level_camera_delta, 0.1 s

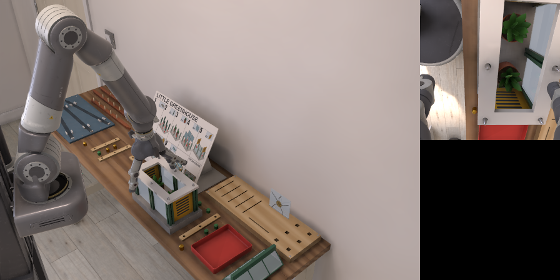R -229 1010 1252, 4 100 4, 77 -6 64, 151, tips 0 -86 178, 30 114 165, 0 88 179, -30 120 161. Camera 2026, -1 57 82, 100 2 0

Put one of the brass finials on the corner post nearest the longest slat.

R500500500500500500502t500492497i500510492m500502499r500504496
